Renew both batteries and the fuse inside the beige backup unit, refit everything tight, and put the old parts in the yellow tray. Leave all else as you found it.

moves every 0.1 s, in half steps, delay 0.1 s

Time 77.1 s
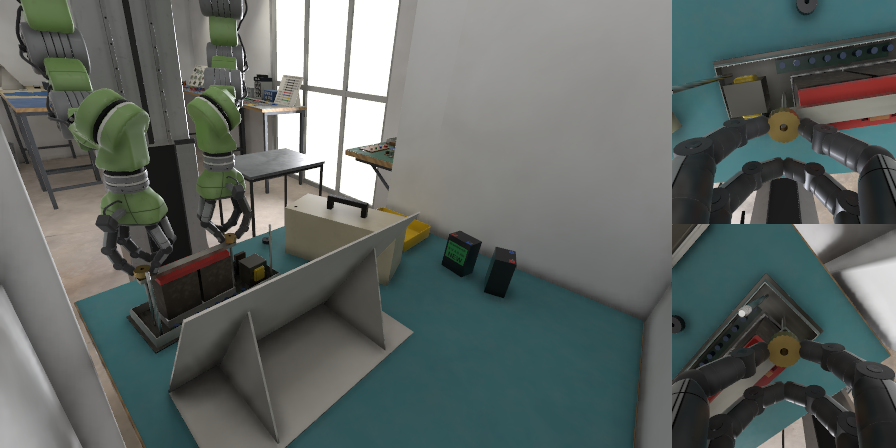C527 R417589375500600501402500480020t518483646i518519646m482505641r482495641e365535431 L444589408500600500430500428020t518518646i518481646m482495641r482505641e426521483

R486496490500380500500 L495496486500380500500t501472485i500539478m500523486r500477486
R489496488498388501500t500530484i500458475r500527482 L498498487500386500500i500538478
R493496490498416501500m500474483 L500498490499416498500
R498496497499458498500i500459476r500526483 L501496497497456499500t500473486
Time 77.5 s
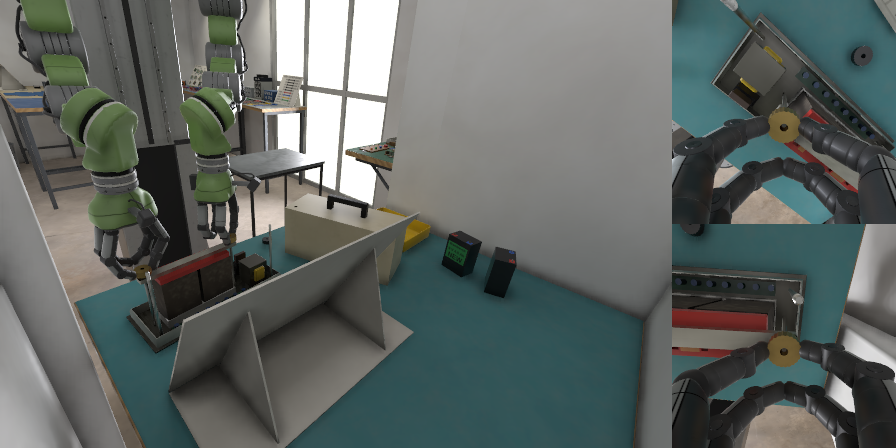C527 R414589373500600500451500413020t518483646i518519646m482505641r482495641e364532431 L442589404500600501508501400020t518517646i518481646m482495641r482505641e426523479

R500496500499488498500t500529485m500474484
Rm500475484
hold
R502496503500504500500t500516494i500478491m500486493r500514493 L499498506500504500500t500485494i500521492m500512494r500488494
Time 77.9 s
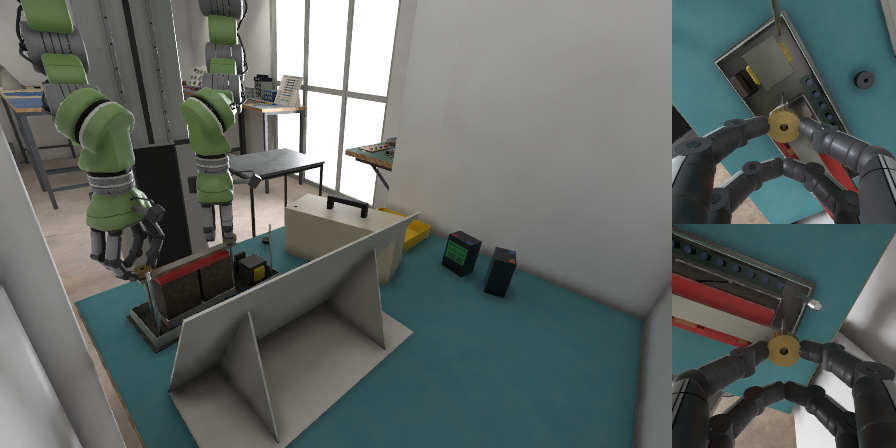C527 R414589372500600500469500405020t519482646i518519646m482505641r482495641e364532431 L442589403500600500528500404020t518518646i518481646m482495641r482505641e426524479

R502496503500510500500t500501500i500499500m500499500r500501500 L499498506500510500500t501500500i500501500m500501500r500499500
R505496507500532500500t500499500i500501500m500501500r500499500 L498498508500532500500t500501500i500499500m500499500r500501500
R506498513500566500500t500499500i500501500m500501500 L499498513500564500500t500501500i500499500m500499500r500501500
R510498515500594500500t500499499i500501499m500501499r500499499 L502498518500592500500t499501499i500498499m500499499r500501499
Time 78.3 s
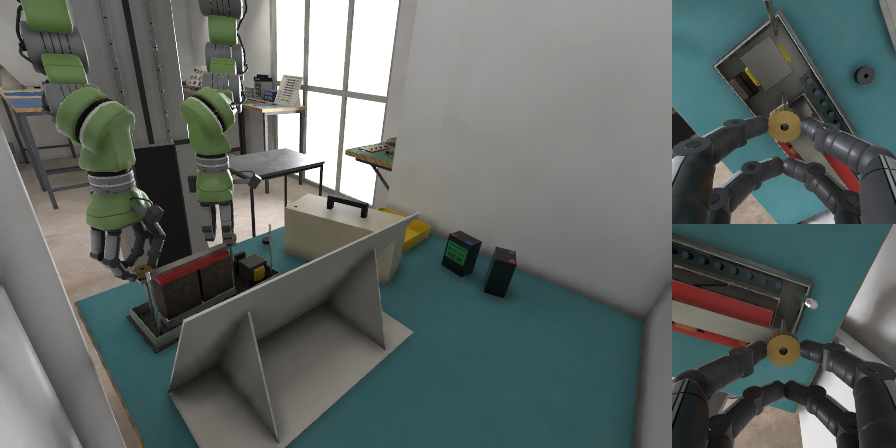C527 R414589372500600500460500409024t519480647i518520646m482506642r482493642e364532431 L442589404500600500518500402024t519520647i518480646m482493642r482506642e426524480

R513500515498612501500t500498499i500501499m500502499r500498499 L505498521500612500500t500501500i500498500m500498500r500502500
R516498513497620499500t500497500i500503500m500503500r500497500 L506498520500620500500t500503500i500497500m500497500r500503500
R517498510499624498500t500498500i500503500 L510500518500624500500t500503500i500499500
R518498505500618500500t500501500i500502500m500503501r500497501 L513500515500618500500m500497500r500503500
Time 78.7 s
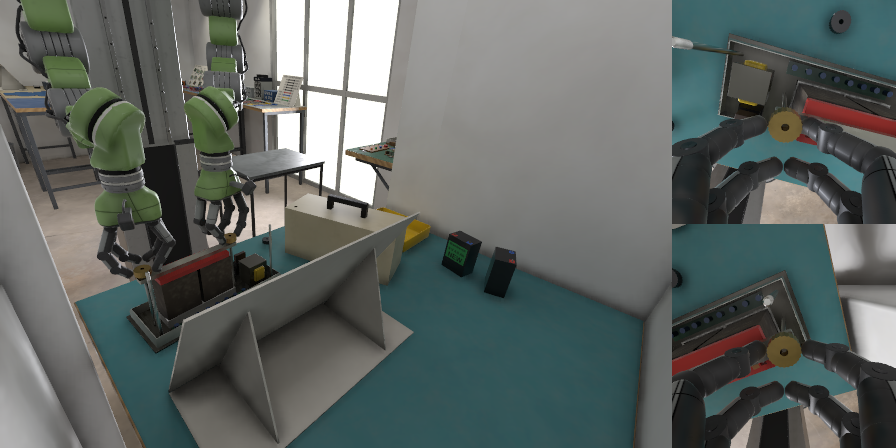C527 R416589374500600500408500461028t519478646i518523646m482509641r482491641e365534431 L443589407500600500446500416029t518522647i518478646m482491642r482509642e426522483

R516500501500608500500t500500501i500500501m500509503r500491503 L514498510500606500500t500499500m500492503r500509503
R512498499500580500500m500511504r500489504 L512498507500578500500t500499500i500499501m500490504r500511504
R506498501500538500500t500499500m500510503r500490503 L505498504500540500500m500490504r500510504
R501498502500510500500t500499500m500507502r500493502 Lm500493502r500507502
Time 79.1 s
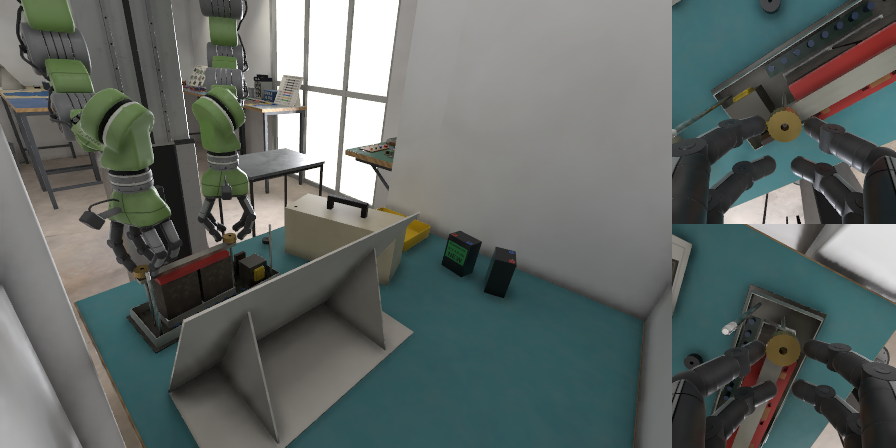C527 R420589375500600500406500534031t519477647i518524647m482516644r482484644e367536430 L446589409500600500403500475030t518523646i518477646m482484644r482516644e426520484

Lr500504501
Lm500497501
Rt500505500i500494500m500496501r500504501 Lt500495500i500506500m500503501r500496501
Lr500496500
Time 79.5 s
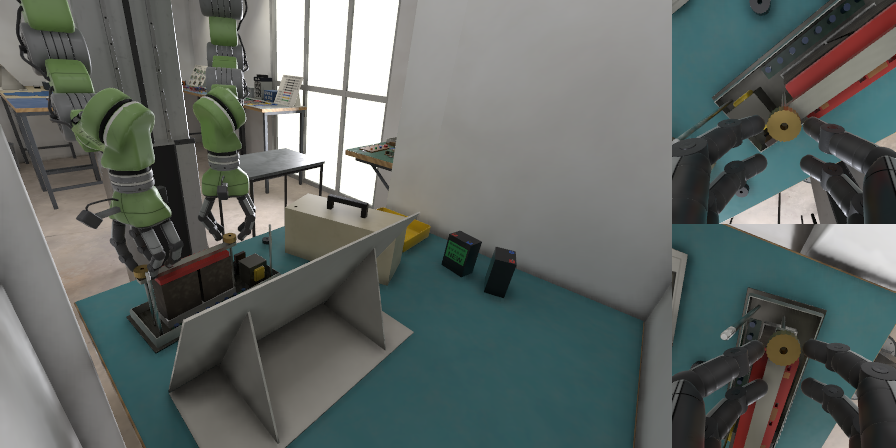C527 R420589375500600500408500539031t519477647i518524647m482523646r482477646e367536430 L446589409500600500402500480031t518523646i518476647m482477646r482523646e426520484

Rt500505500i500494500 Li500506500m500505500r500495500
Rt500501499i500498499r500501499 Lt500499500i500502499r500498500
Rt500515494i500478490m500480491r500520491 Lt500486494i500522491m500520492r500480492
Rt500528486i500460477m500463478r500537478 Lt500472486i500540477m500537479r500463479
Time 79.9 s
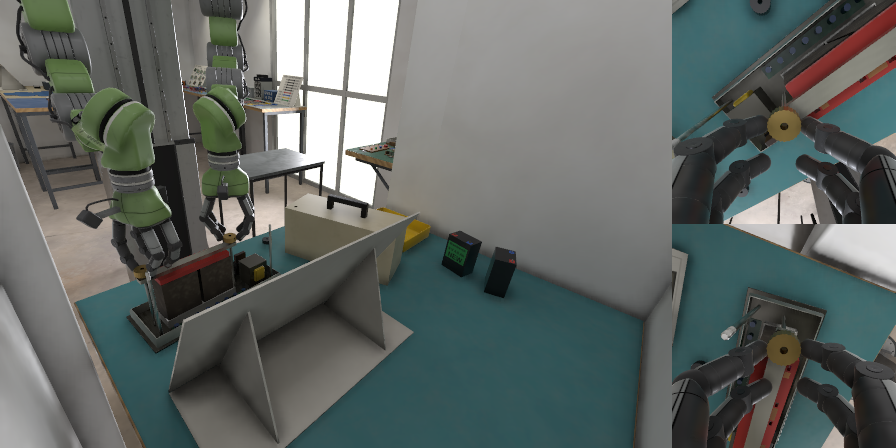C527 R420589375500600500408500538024t519480647i518521647m482519647r482481647e367536430 L446589409500600500402500480025t518520647i518480647m482481647r482518646e426520484

Rt500536478i500451465m500456467r500544468 Lt500463478i500550464m500544467r500456467
Rt500535479i500452466m500468476r500532476 Lt500465479i500548466m500532476r500468476
R495498503500478500500t500534480i500452468m500469478r500531479 L496498501499478498500t500466481i500547469m500531479r500469479
R489496505500438500500t500533481i500453469m500470479 L492496498499438498500t500467482i500546470m500529480r500471481
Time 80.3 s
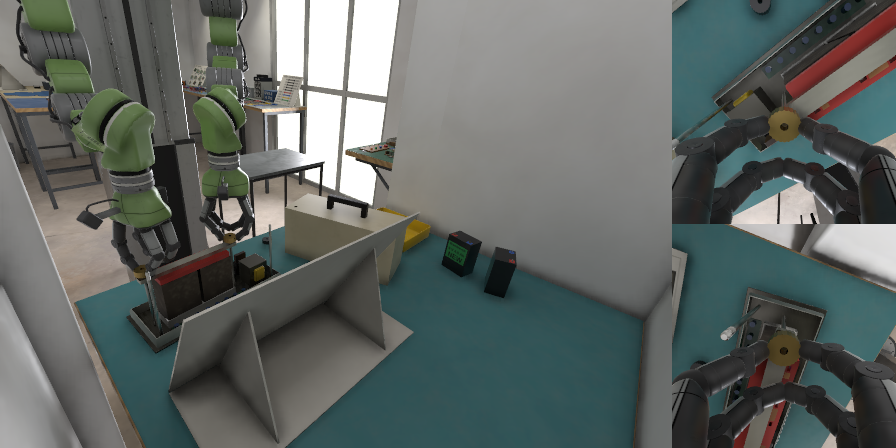C527 R420589375500600500408500538020t519483646i518519646m482505640r482495640e367536430 L446589409500600500402500480020t518518646i518482646m482495641r482505640e426520484

R483496504499404498500t499533482r500530480 L487496495500404500500i500545471m500529481
R481496501499386498500i500454470m500470480e493498505 L486496490500386500500t501469483i500544472m500528481r500472481e499500488
R481496496500380500500t499532482i500455471m500471480r500528480e496502501 L489496488500378500500t501470484i500543474m500527483r500474483e498500487
R483496492498376501500t500531483i500456472m500472481r500528481 L493498486499376498500t500471485i500542475m500526484r500475484e500504486
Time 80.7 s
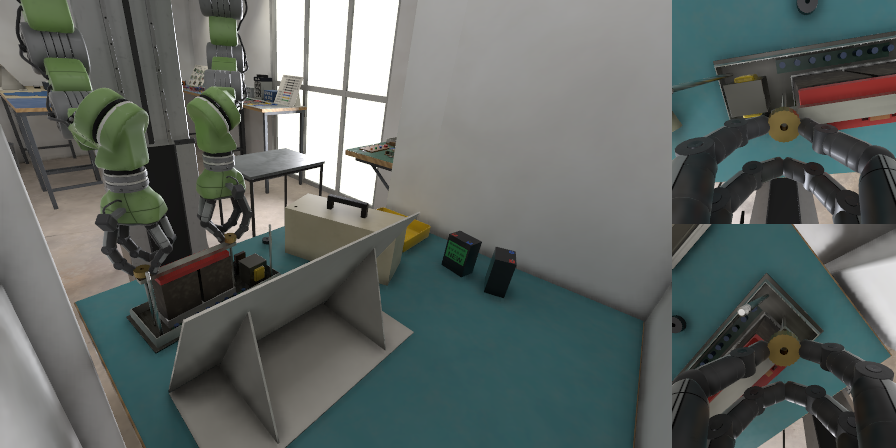C527 R417589375500600500402500480020t518483646i518519646m482505641r482496641e365535431 L443589408500600500430500428020t518518646i518482646m482495641r482504641e426522483

R486496490498380501500t500530484i500456473m500472482r500527482 L496498483499380498500i500541476m500525484
R489496488500388500500i500457474m500473482r500526483 L500496486499386498500t500471486r500476485
R493496490500416500500 L500496490498414501500
R498496497500458500500 L501498497498458501500t501472486i500540477m500524485r500477485
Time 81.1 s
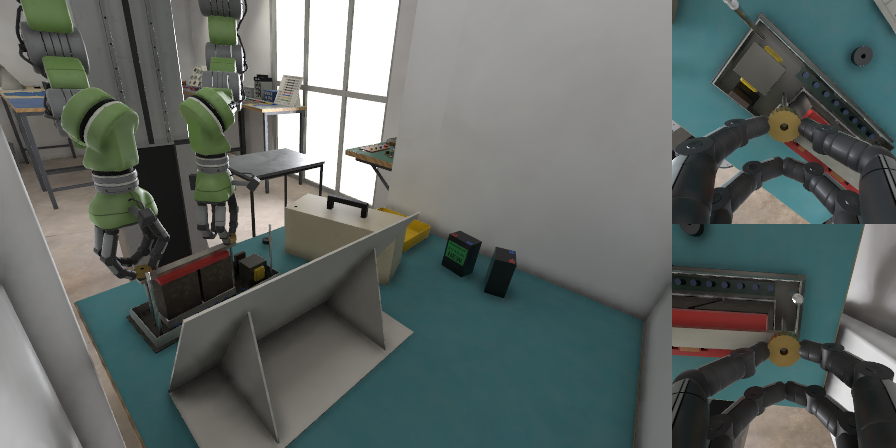C527 R414589373500600500451500413020t518482646i518519646m482505641r482496641e364533431 L442589404500600500509500400020t518518646i518482646m482495642r482505641e426523480

Rt501529485i500458475m500474483r500525484 Li500539478r500477486
L501498504t500473487i500538479m500522486r500478487
R501498502499500498500 Lm500522487
Rt500529485 Lt500474487r500479487
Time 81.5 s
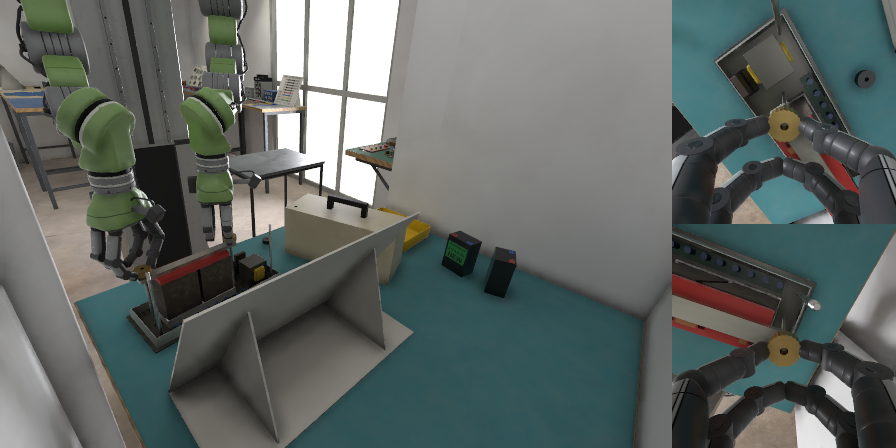C527 R414589372500600500468500405020t519482646i518519646m482505641r482496641e364533431 L442589403500600500527500404020t518518646i518482646m482495642r482505641e426523479

Rm500474484
R502496503500504500500t500515494i500477491m500486493r500514493 L501498504500502500500t500486495i500520492m500511494r500489494
R502496503500510500500t501500500i500499500m500499500r500501500 L501498504500508500500t500499500i500501500m500501500r500499500
R505498507500532500500t500499500i500501500m500501500r500499500 L501498509500530500500t500501500i500499500m500499500r500501500
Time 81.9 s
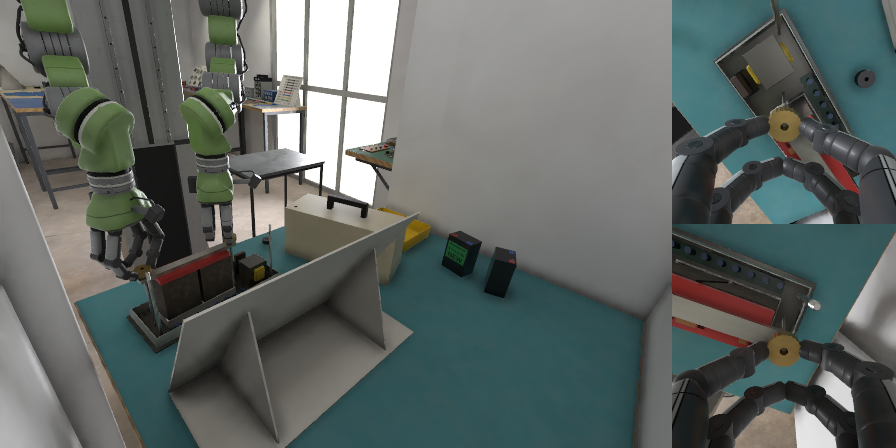C527 R414589372500600500468500405020t519482646i518519646m482505642r482495641e364533431 L442589403500600500527500404021t518518646i518482646m482495642r482505641e426523479

R506498513500564500500t500499500i500501500r500499500 L500498514500564500500t500501500i500499500m500499500r500501500
R510498515498594501500t500499499i500501499m500501499r500499499 L501498519500594500500t500501499i500499499m500499499r500501499
R513498515498612501500t500498499i500502499m500502499r500498499 L504500519500612500500t500502500i500498500m500498500r500502500
R516498513499622498500t500497500i500503500m500503500r500497500 L506500520499620498500t500504500i500496500m500490502r500510502
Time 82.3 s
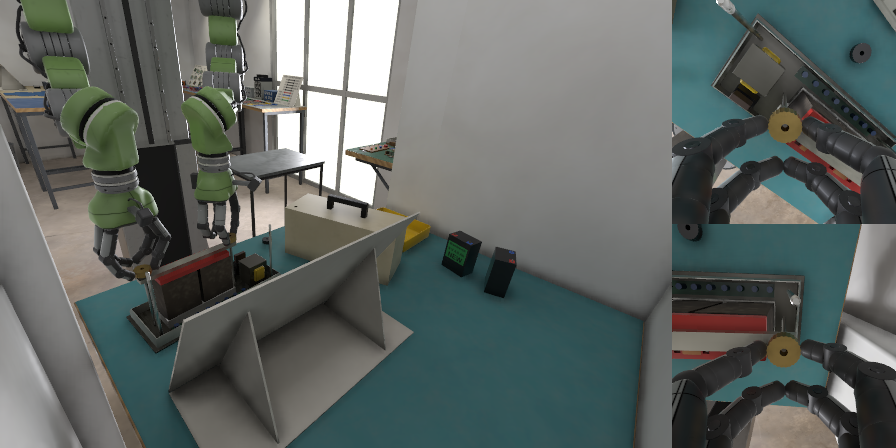C527 R415589373500600500433500426026t519479646i518521647m482508642r482493642e364534431 L442589405500600500486500401026t518521647i518479647m482492642r482507642e426523481

R517500510499624498500t500499500i500503500r500498500 L510498518500622500500t500504500i500497500m500488503r500513503
R516500506500618500500t500501500i500501500 L513498515500618500500t500502500m500488504r500512504
R516498501500606500500t500501500m500508503r500491503 L514498510500608500500t500499500m500492503r500508503
R512498499500580500500t500499501m500510504r500489504 L510500508500578500500r500505502
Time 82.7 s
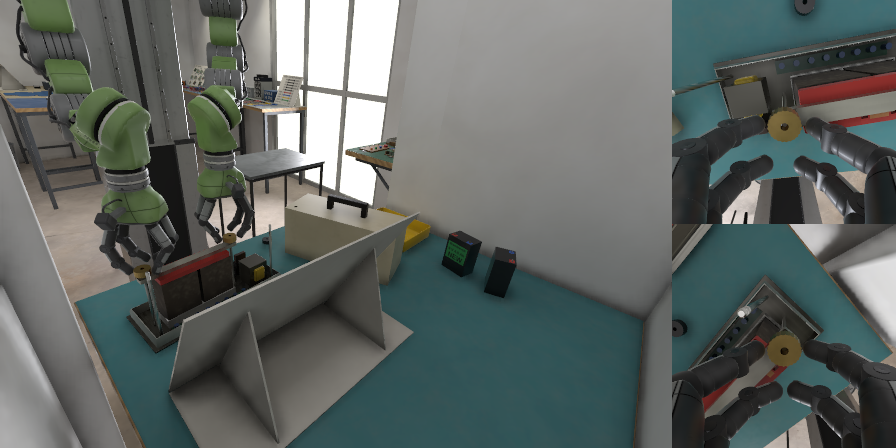C527 R418589375500600500400500503030t519478646i518524646m482510642r482491641e366536431 L444588409500600500416500446033t518525646i518476647m482482645r482518645e426521484

R506498501500540500500m500511504r500489504 L505498504500538500500m500497501
Rr500492502 Lm500498500
Rm500504501r500495501
Rr500497501 L499498503500500500500r500501500
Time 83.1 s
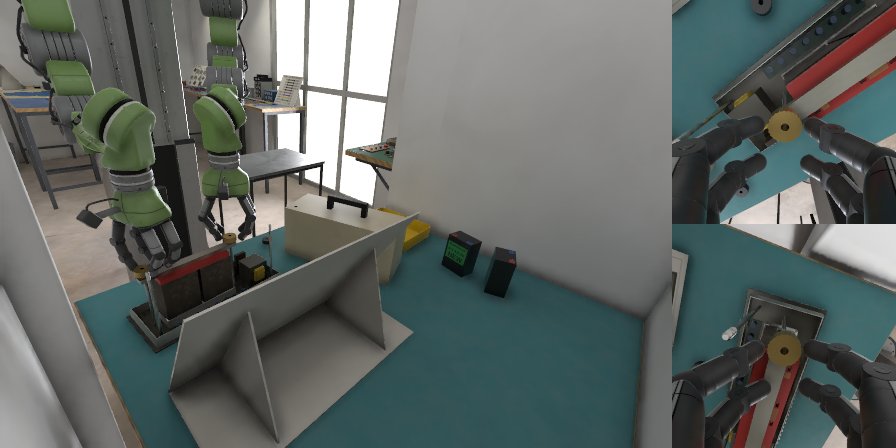C527 R420589374500600500408500539031t519477647i518524646m482521646r482479646e367537430 L446589409500600500402500479032t518524646i518476647m482477647r482523647e426520484

Rm500502500
hold
Rt500505500i500496500m500496500r500505500 Lt500495500i500505500m500505500r500495500
hold
